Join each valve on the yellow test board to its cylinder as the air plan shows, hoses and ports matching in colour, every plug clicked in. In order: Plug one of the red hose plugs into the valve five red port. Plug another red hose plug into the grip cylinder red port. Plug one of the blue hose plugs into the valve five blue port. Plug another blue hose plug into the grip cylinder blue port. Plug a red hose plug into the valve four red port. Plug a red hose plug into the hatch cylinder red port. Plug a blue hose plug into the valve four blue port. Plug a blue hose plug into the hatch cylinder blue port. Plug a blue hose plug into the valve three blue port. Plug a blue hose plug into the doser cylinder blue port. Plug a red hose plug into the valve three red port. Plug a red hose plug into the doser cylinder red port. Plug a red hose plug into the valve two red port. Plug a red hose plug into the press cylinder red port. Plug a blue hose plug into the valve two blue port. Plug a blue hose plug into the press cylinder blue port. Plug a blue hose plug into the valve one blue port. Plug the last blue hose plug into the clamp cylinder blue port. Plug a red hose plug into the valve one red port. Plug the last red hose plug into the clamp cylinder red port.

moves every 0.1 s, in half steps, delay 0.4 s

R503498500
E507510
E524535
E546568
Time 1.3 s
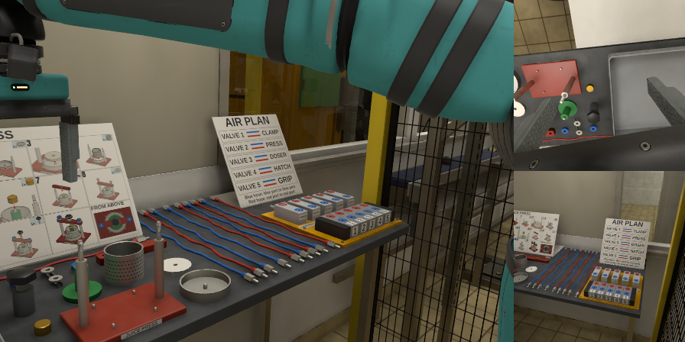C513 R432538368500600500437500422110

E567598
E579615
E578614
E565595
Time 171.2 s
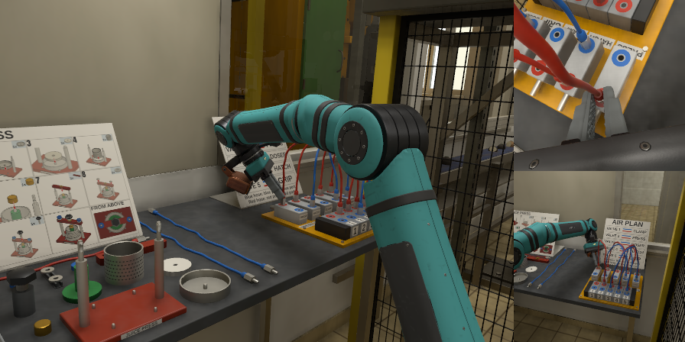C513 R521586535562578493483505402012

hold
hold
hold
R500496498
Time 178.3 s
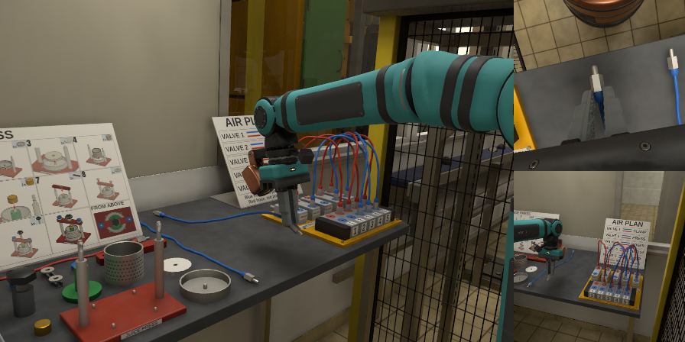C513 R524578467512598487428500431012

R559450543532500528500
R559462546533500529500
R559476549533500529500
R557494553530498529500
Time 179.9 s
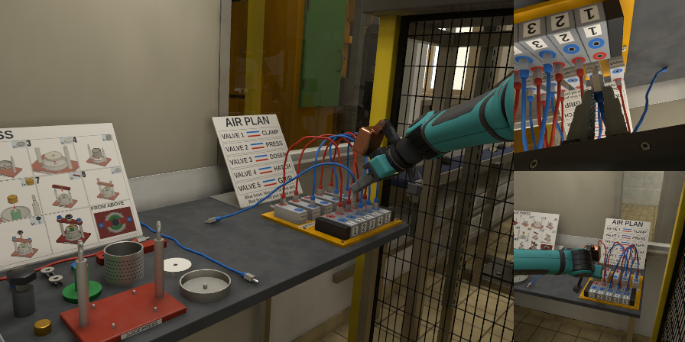C513 R566572508446563556428501430012

R497508506
hold
hold
R499504496
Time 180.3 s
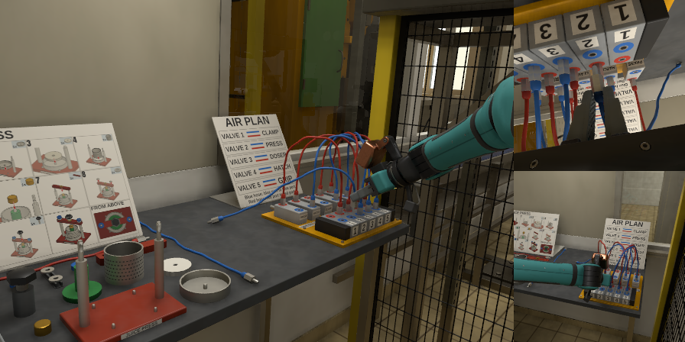C513 R566579515444559558428501430012

R497512494501500499500
R499512496
R499508496
R500508497
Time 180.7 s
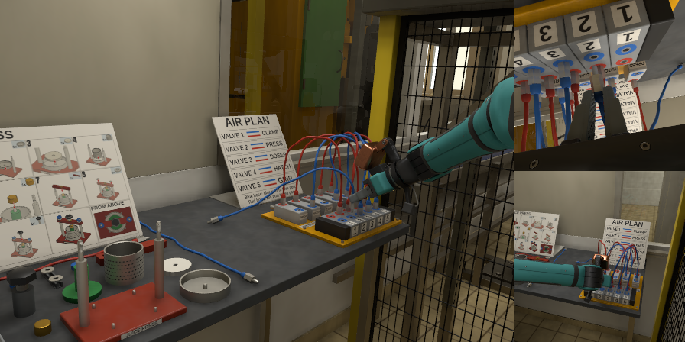C513 R566580515444559558428501430012

R500512497
R500510497
hold
hold
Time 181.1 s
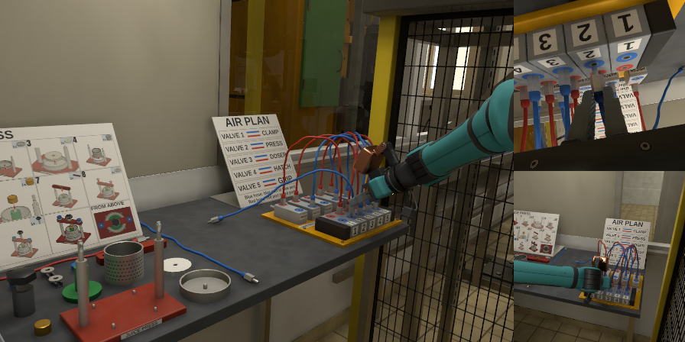C513 R566583515445559558428502430012

hold
hold
hold
hold
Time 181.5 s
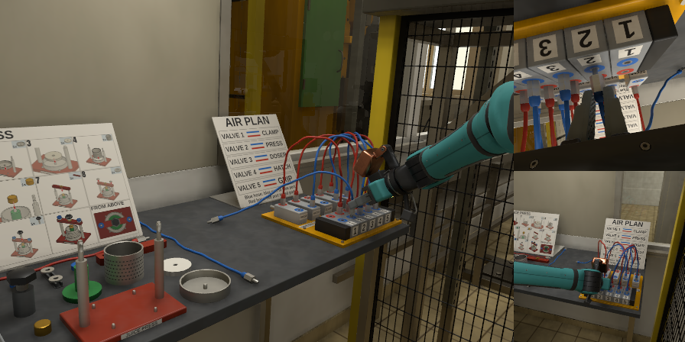C513 R566584515444559559428502430012

hold
R501506499499500501500
R501512499
R501516499
R500518497500500500500
R500522497
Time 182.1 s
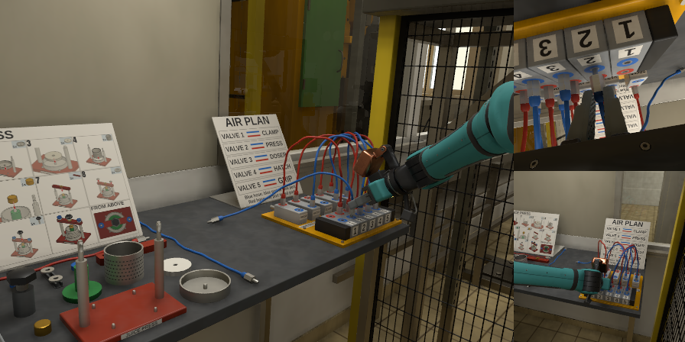C513 R566584515444559559428502430012

R499524499
R500518500
R500514500
R500504500
